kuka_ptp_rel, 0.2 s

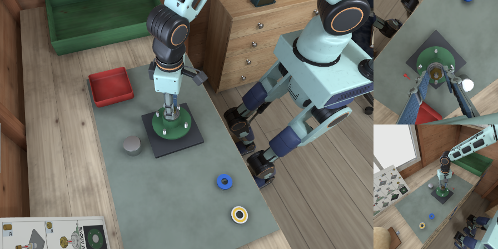R joints 26 37 36 102 -28 50 -127, 526 11 146, 0 0 -100, 49 87 0, 38. Torso joints 364. Base. Camera 651 424 748, -21 -48 -85, -93 35 3

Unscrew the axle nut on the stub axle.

PTP_REL {A1 -0.82, A2 -0.33, A3 -1.20, A4 -0.08, A5 0.95, A6 -0.18, A7 3.87}
